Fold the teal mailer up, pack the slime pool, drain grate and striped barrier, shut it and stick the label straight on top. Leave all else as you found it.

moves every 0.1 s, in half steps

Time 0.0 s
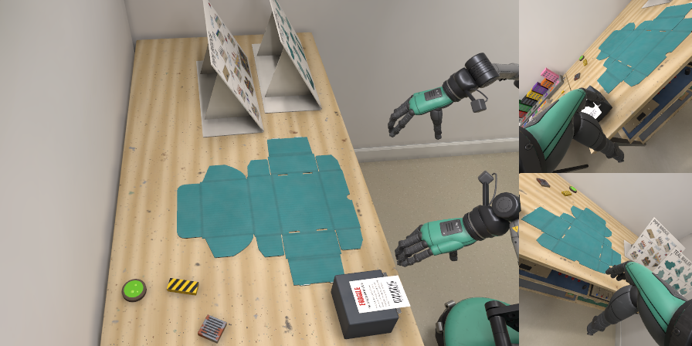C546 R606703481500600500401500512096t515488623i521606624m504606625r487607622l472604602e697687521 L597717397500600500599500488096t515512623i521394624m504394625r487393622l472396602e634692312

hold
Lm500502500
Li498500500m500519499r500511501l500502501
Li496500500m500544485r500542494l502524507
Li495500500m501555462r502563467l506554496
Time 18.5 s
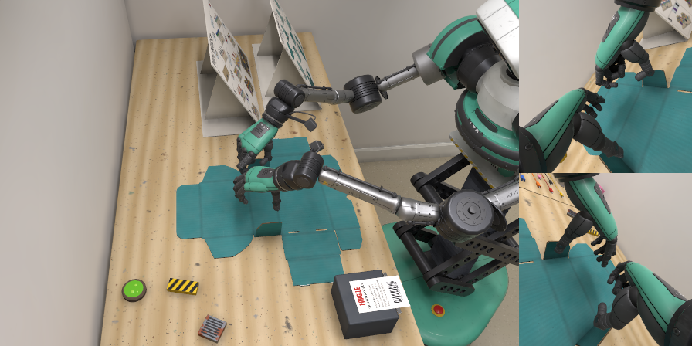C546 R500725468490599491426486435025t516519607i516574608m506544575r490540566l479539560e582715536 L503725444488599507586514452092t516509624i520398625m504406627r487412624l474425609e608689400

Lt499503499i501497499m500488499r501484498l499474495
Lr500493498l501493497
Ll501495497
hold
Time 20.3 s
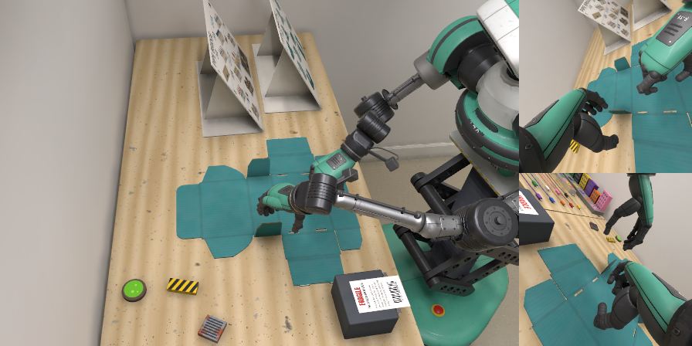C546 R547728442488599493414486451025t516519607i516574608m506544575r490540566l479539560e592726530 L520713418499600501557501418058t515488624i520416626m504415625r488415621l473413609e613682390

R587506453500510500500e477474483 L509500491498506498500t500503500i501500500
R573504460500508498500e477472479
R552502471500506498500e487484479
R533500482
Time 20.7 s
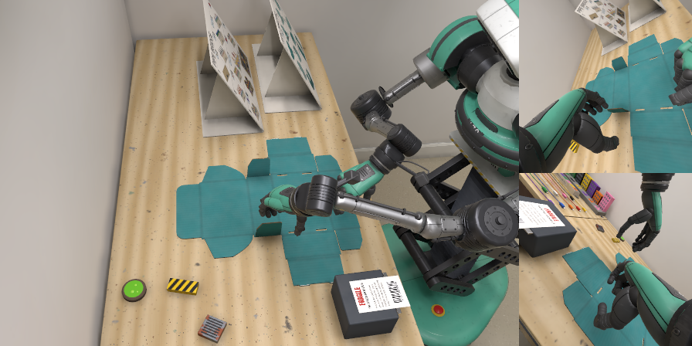C546 R560728434487599494411486456025t516519607i516574608m506544575r490540566l479539560e588722526 L520713417499600500556500417059t515490624i521416626m504416625r488415621l473413609e613682389

R519500491 L500500500
hold
hold
R500500500
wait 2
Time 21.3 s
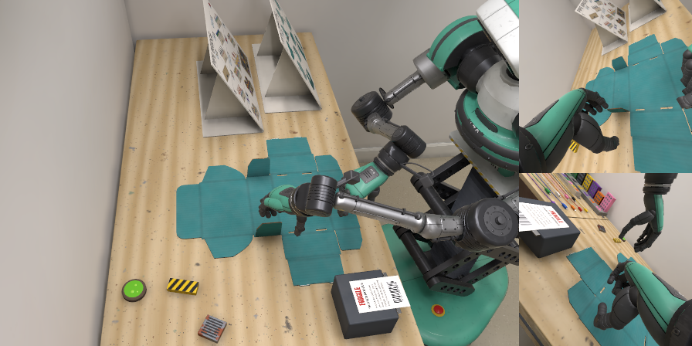C546 R562728434488599494411487456025t516519607i516574608m506544575r490540566l479539560e588722524 L520713417499600500556500417060t515490624i521416626m504416625r488415621l473413609e613682390

B499499499
B495494489
B487485472
B478476455
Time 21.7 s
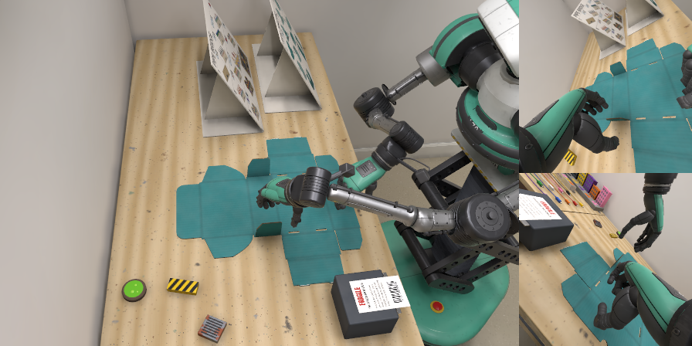C546 R561729443488599496409487460025t516519607i516574608m506544575r490540566l479539560e591722530 L519714428500600501552501415060t515490624i521416626m504416625r488415621l473413609e611682395

B473471447
B475472450
L504496500500500500500 B482480464
B492491483
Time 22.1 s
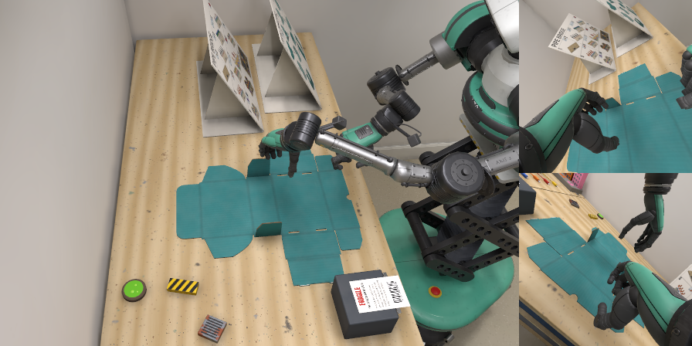C546 R564728472487599495405486472025t516519607i516574608m506544575r490540566l479539560e605722555 L520712464499600499541500409060t515490624i521416626m504416625r488415621l473413609e606682418

L494506485
hold
hold
hold
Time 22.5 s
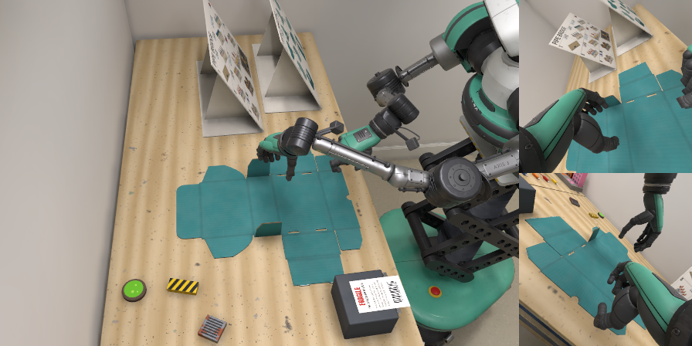C546 R563729470487599496405487472025t516519607i516574608m506544575r490540566l479539560e605722555 L519714461500600500541500409060t515490624i521416626m504416625r488415621l473413609e605682418

hold
hold
hold
hold
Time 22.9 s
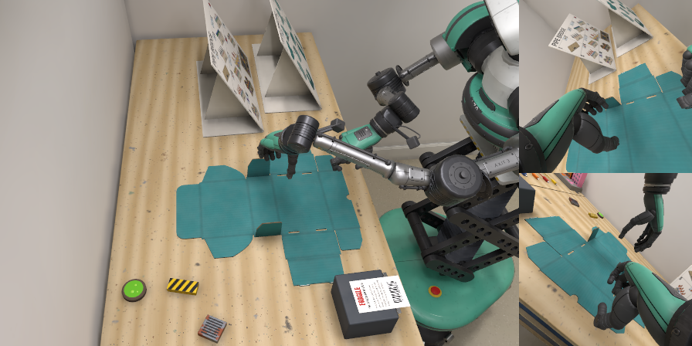C546 R563729470487599496405487472025t516519607i516574608m506544575r490540566l479539560e605722555 L519713462500600500541500409060t515490624i521416626m504416625r488415621l473413609e605682419

hold
hold
R502526502 L502536502
R502552504 L502574502
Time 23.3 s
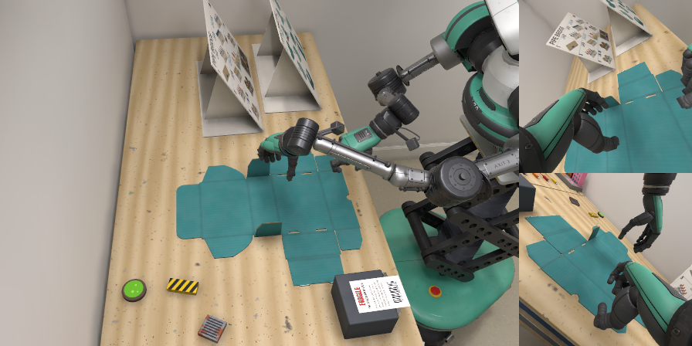C546 R563732471487599496405487472025t516519607i516574608m506544575r490540566l479539560e606723556 L520718462500600500541500409060t515490624i521416626m504416625r488415621l473413609e606683418

R502554504 L502588502
R500532502 L500570504
R502516502 L500548504
R502508502500502498500 L502530502
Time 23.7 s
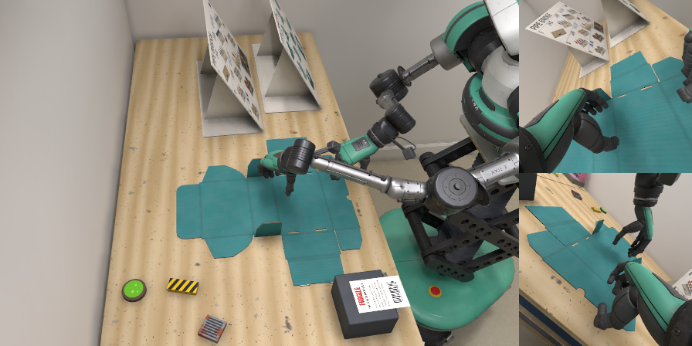C546 R564739471487599496405487472025t516519607i516574608m506544575r490540566l479539560e609726558 L519731463500600500541500409060t515490624i521416626m504416625r488415621l473413609e607690419

L502516500
R500498498500500500500
hold
hold
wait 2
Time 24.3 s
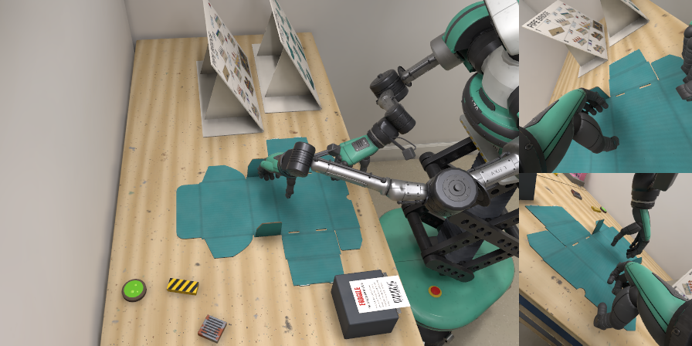C546 R563738471487599496405487472025t516519607i516574608m506544575r490540566l479539560e609726558 L520733463500600500541500409060t515490624i521416626m504416625r488415621l473413609e607691419

hold
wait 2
R500524496 L498524504
R501548490 L496548504498500498500
R501548490 L496552504
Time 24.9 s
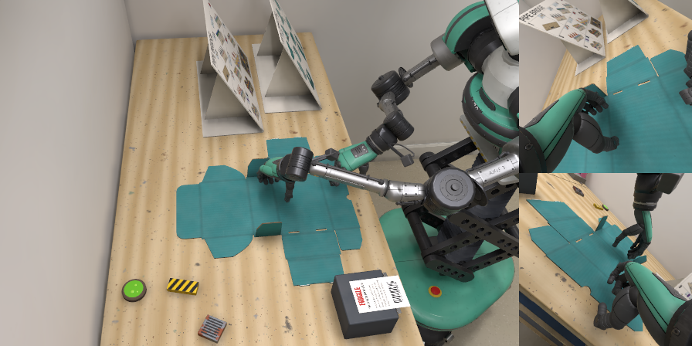C546 R564745470488599497405487472025t516519607i516574608m506544575r490540566l479539560e610727558 L519739463500600499541499409060t515490624i521416626m504416625r488415621l473413609e607693420

R499532494 L496538502
R500522498 L500528502
R502518500 L502522500
R502510502500498500500 L502516498
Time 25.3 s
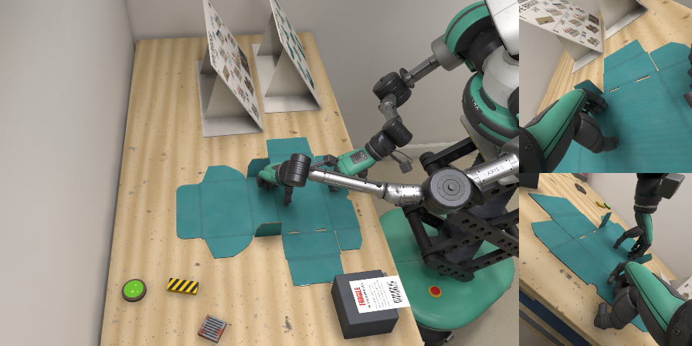C546 R564748469487599496405487472024t516520606i516574608m506544575r490540566l479539560e612728558 L519743464500600500541500409059t515490624i521416625m504416625r488415621l473413609e607695422

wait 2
Rt501498501 Li500499500m500499501
L502516498
R498504500t501497501 L502522498i499499500
R496502500 L502528498m500498501
R488500499t500497501 L506530497
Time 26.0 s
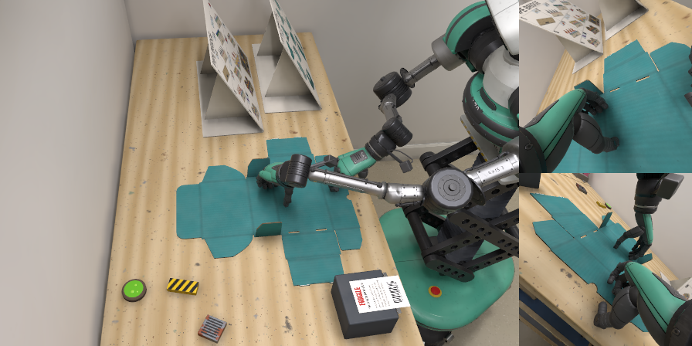C546 R564748469488599496405487472024t517520606i516574608m506544575r490540566l479539560e612728559 L519743464499600501541501409059t515491624i521417625m504417625r488415621l473413609e607695422

R480502498 L510530499m500497501
R473502497e490490499 L510530499i500498500
R473502497
hold
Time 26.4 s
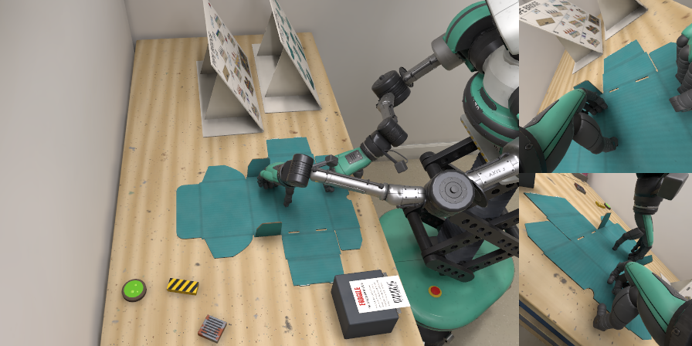C546 R560748469488599496405487471028t517517607i516574608m506544575r490540566l479539560e610727558 L519743464498600500541501409060t513490624i520416625m503416625r488415621l473413609e608696421

Rt500502500 Lt503500500i502498500m501498501
R490504499 Li502498501
Rt500503499 Lt505500501
Rt500504499 Li502499501m501498502
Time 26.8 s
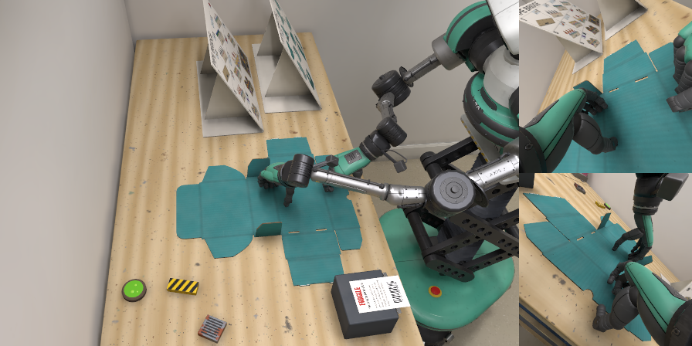C546 R560748469488599496405487471028t517516607i516574608m506544575r490540566l479539560e610727558 L520743464498600501541501409060t513490624i520415625m504415625r488415621l473413609e608696421

Rt499505498 L506530499t505501501
R488504499 Lt506501500m501499501
R488500499t499506498 L508530499i502499500
R488494499t500506498 L510530499t506501500
